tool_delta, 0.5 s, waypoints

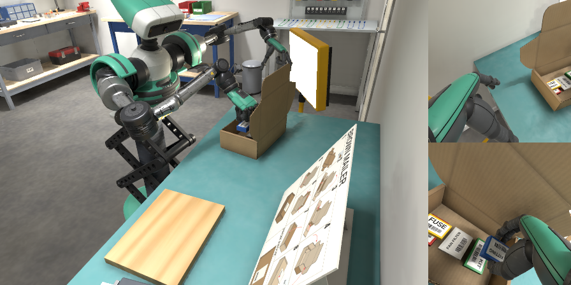R 97 519 959, 2 100 -1, 81 -2 -58, 35, tips 15 17 124, 24 67 125, 6 67 125, -10 42 56, -22 41 51. L 240 430 1281, -25 91 -35, -81 1 59, 96, tips 15 12 123, 24 -106 124, 6 -106 125, -10 -40 66, -21 -39 60. Base. Camera 616, -3 53 85, 100 5 0

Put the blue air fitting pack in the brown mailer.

R510499564500500500485t502519497i499492498m500492497r500500500l501499501 L501500500500500501500t501501500i500500500m500500500l500500500 B500500500
